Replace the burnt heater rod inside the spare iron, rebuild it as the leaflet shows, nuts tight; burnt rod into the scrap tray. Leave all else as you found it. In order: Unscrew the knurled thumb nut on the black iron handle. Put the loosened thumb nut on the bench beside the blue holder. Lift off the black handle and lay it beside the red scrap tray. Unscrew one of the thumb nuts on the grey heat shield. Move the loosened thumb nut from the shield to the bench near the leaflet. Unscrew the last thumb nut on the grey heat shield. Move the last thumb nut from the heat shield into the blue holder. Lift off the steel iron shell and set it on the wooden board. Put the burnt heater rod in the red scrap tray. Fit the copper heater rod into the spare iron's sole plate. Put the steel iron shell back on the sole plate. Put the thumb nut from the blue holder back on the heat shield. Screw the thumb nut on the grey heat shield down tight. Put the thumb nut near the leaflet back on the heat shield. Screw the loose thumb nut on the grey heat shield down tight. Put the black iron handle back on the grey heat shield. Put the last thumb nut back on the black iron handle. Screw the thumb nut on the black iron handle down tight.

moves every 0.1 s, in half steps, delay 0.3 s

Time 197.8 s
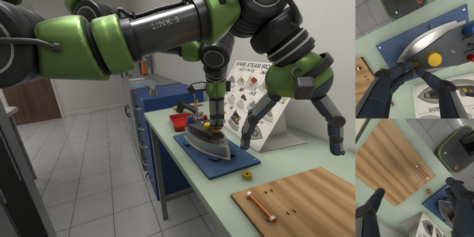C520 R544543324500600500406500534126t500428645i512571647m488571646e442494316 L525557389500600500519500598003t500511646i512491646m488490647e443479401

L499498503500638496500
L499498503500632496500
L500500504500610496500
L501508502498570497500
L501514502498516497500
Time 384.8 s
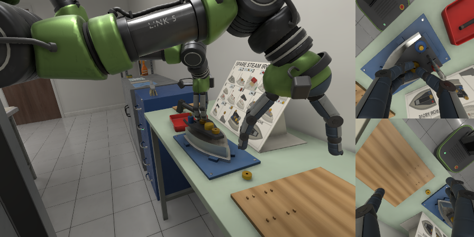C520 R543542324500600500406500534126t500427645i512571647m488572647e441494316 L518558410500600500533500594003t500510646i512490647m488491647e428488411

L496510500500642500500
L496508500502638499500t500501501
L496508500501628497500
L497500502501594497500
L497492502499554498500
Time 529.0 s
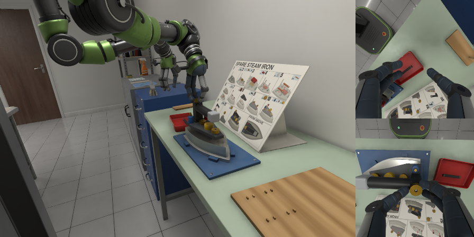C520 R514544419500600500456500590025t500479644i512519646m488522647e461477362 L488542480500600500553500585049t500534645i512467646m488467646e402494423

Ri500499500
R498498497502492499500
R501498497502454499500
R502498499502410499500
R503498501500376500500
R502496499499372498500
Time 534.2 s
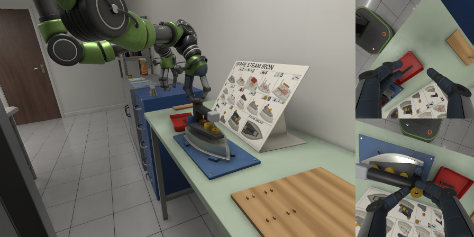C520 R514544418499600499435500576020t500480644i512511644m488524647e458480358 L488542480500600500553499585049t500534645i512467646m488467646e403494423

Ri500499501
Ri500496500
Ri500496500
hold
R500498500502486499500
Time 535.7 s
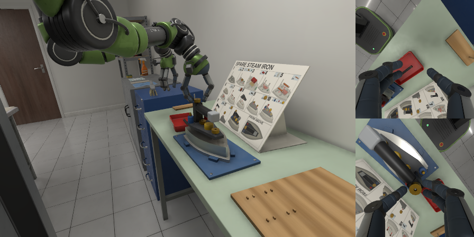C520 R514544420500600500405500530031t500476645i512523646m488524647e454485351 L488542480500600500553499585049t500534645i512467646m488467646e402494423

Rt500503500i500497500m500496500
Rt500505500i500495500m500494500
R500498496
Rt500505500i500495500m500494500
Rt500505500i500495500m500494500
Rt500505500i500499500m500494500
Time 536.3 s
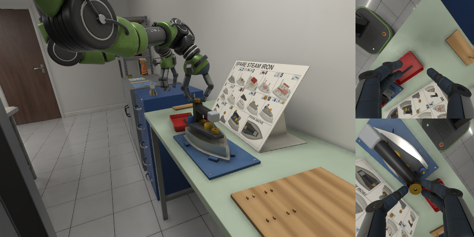C520 R514544420500600500405500530024t500479645i512520646m488520647e453485351 L488542480500600500553499585049t500534645i512467646m488467646e402494423

Rt500505498i500496498m500496498
Rt500518491i500485494m500485493
Rt500526486i500478491m500479490
hold
Rt500525487i500478491m500478490
Rt500528484i500476489m500475488
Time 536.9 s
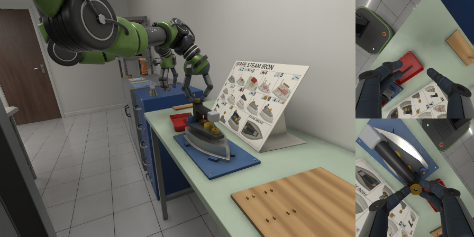C520 R515544420500600500405500530015t500484645i512517646m488515646e453485351 L488542480500600500553500585049t500534645i512467646m488467646e402494423

Rt500531481i500473487m500472486
Rt500533479i500472486m500472485
Rt500532480
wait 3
R499496498500502500500
R498496497500514500500
R498496497500528500500
R498496497499540498500
R498496497499544498500
R496496498499548498500
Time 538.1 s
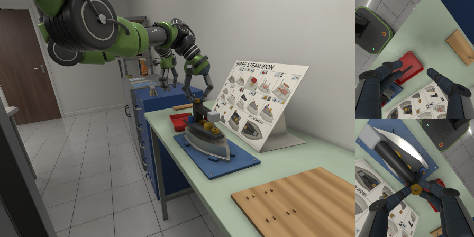C520 R515544420499600500405499531013t500485644i512516646m488514646e454485351 L488542480500600500553499585049t500534645i512467646m488467646e402494423

R497496499500548500500
R498498497500550500500
R497498495500546500500i500469485m500479490
R496496493500534500500
Ri500468484m500482491
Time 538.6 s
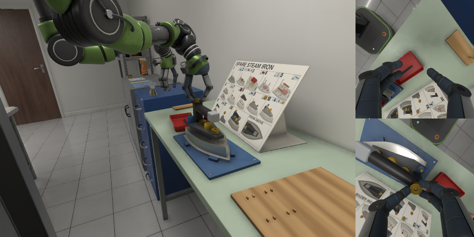C520 R515544420500600500420500560011t500485644i512518646m488509644e457481356 L488542480500600500553500585049t500534645i512467646m488467646e402494423

hold
R494498494499506498500
hold
hold
Ri500467483m500483492
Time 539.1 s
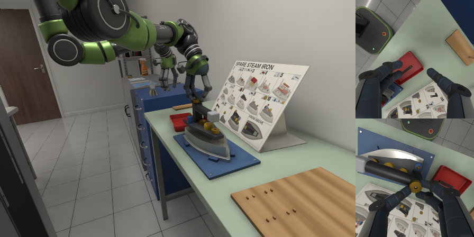C520 R515544420500600500431499572011t500485644i512518647m488508644e458480358 L488542480500600500553500585049t500534645i512467646m488467646e402494423

R498498497500500500500
hold
hold
hold
R498498497500500500500
hold
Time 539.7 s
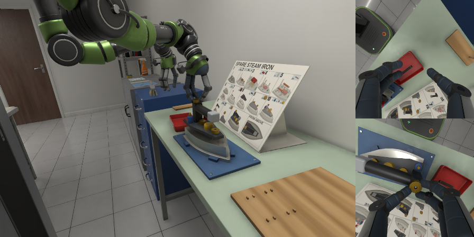C520 R515544420500600500431500572010t500485644i512518647m488507644e458480358 L488542480500600500553500585049t500534645i512467646m488467646e402494423

Ri500466482m500485492
hold
hold
R498498497500500500500
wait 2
Rm500486494
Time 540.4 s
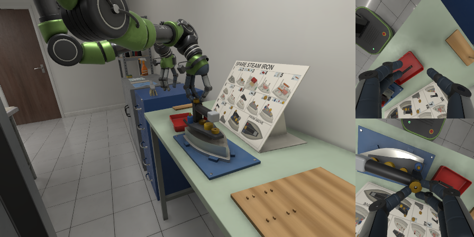C520 R515544420500600500430500571010t500486644i512518646m488507644e458480358 L488542480500600500553500585049t500534645i512467646m488467646e402494423

Rt500522489i500476490m500491496 Lt500506500i500494500m500494500
Rt500505498i500494498m500498499 Lt500515500i500485500m500485500
Rt500499500i500501500m500501500 Lt500522500i500478500m500478500
Rt500498500i500502500m500502500 Lt500526500i500474500m500474500
Rt500497500i500503500m500503500 Lt500527500i500473500m500474500
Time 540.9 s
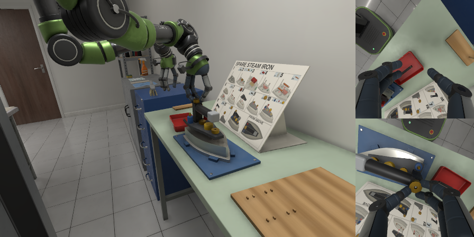C520 R515544420499600500429499570011t500485644i512519647m488508644e458480358 L488542480500600500553499585060t500539645i512462646m488462646e402494423

Rt500495500i500504500m500507500 Li500480500m500480500
Rt500493501i500504500m500513502
Ri500502500m500514502
R499498498t500497501i500500499m500509502 Lt500501500
Ri500499500m500503501
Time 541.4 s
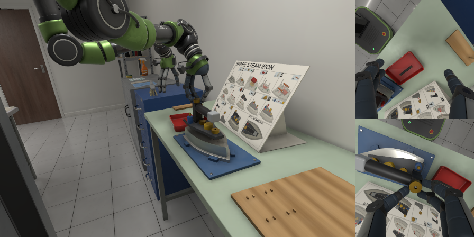C520 R515544420500600500429500571021t500480644i512523647m488513644e458480358 L488542480500600500553500585126t500572646i512428647m488428647e402494423

Ri500499500
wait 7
R498498497500502500500
R496494493500506500500
R495488491500508500500
R496478493
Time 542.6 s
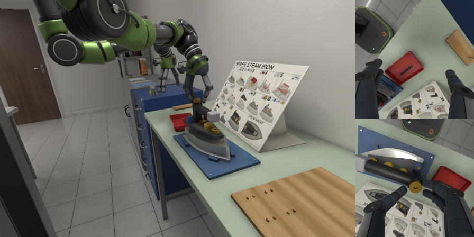C520 R515544420500600500430500571031t500476645i512524647m488523647e458480358 L488542480500600500553499585126t500574646i512427647m488427647e402494423

R500468488
R507458465500498500500
R515460435500492500500
R525474401500486500500
R531490380500484500500
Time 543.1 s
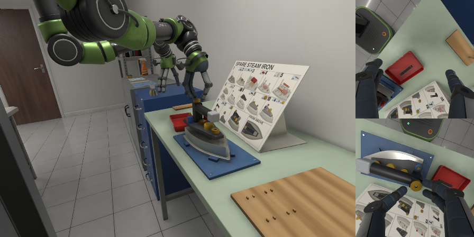C520 R515540419500600500432500573031t500476645i512524647m488523647e458480358 L488542480500600500553500585126t500574646i512427647m488427647e402494423

R536502368500482500500
R536506365499482498500
R536508365499480498500
R535508366499480498500
R536510368499482498500
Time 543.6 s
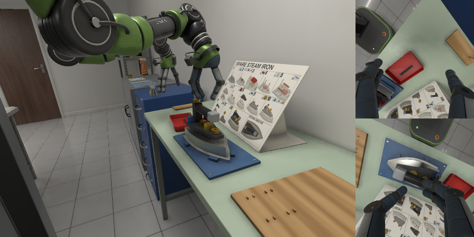C520 R522537395499600501424499565031t500476645i512524647m488523647e453489340 L488542480500600500553500585126t500574646i512427647m488427647e402494423

R535510366499482498500
R536508365499482498500
R536508365500482500500
R536508365500482500500
R535508366499480498500
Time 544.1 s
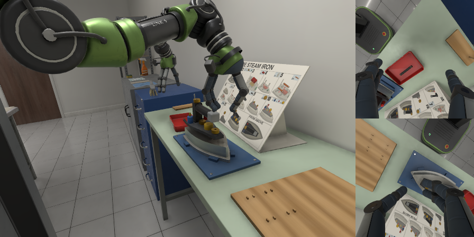C520 R529539371500600500417500555031t500476645i512524647m488523647e448492328 L488542480500600500553500585126t500574646i512427647m488427647e402494423

R536508368499480498500
R535508370499482498500
R532508381499484498500
R527506396499486498500
R520504419499488498500
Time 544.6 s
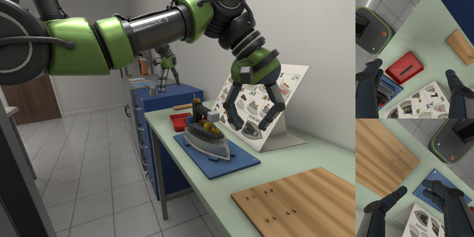C520 R538541340499600501409499542031t500476645i512524647m488523647e441494318 L488542480500600500553499585126t500574646i512427647m488427647e402494423

R514502441499492498500
R507502465
hold
hold
hold
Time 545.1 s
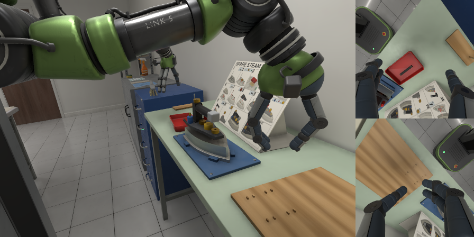C520 R542542325500600500406499535031t500476645i512524647m488523647e441494316 L488542480500600500553499585126t500574646i512427647m488427647e402494423

hold
hold
hold
R498498501
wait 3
Rt500494500i500506500m500506500
Rt500485500i500514500m500515500
Rt500478500i500522500m500522500
Rt500474500i500526500m500526500
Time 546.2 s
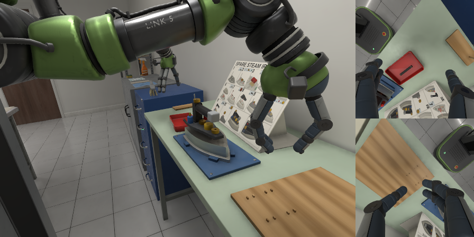C520 R542542324500600500406500535031t500476645i512524647m488523647e441494316 L488542480500600500553499585126t500574646i512427647m488427647e402494423

Rt500473500i500528500m500528500
Rt500473500i500527500m500527500
Rt500479500i500521499m500521499
hold
hold
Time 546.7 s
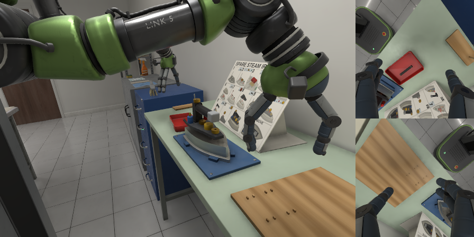C520 R542542324500600500406500535097t500442646i512557648m488556648e441494316 L488542480500600500553499585126t500574646i512427647m488427647e402494423

hold
hold
hold
hold
hold
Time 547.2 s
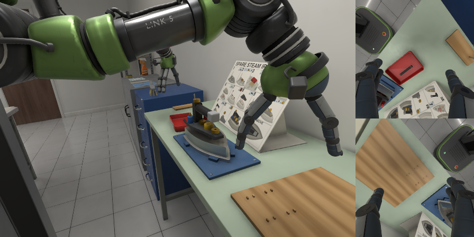C520 R542542324500600500406500535126t500425646i512573647m488573647e441494316 L488542480500600500553499585126t500574646i512427647m488427647e402494423

hold
hold
hold
hold
hold
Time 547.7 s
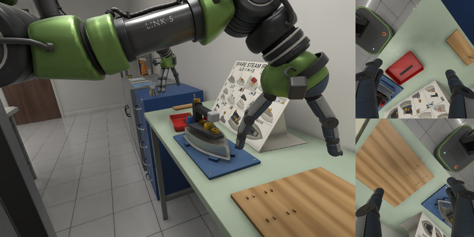C520 R542542324500600500406500535126t500425646i512573647m488573647e441494316 L488542480500600500553499585126t500574646i512427647m488427647e402494423

done
